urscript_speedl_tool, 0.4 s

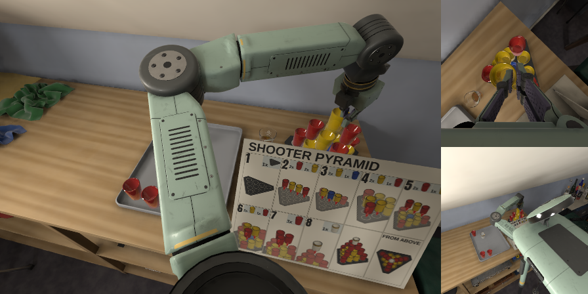R 355 372 449, 33 91 25, 53 4 -85, 6. Base. Head 12 48. Camera 584, 0 74 67, 100 0 0

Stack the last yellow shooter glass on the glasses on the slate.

speedl(in_tool([0.048, 0.090, 0.054, 0.06, -0.01, -0.11]), a=5)
rq_move(255)
set_base([0.000, 0.000, 0.000])
set_head([0.00, 0.00])
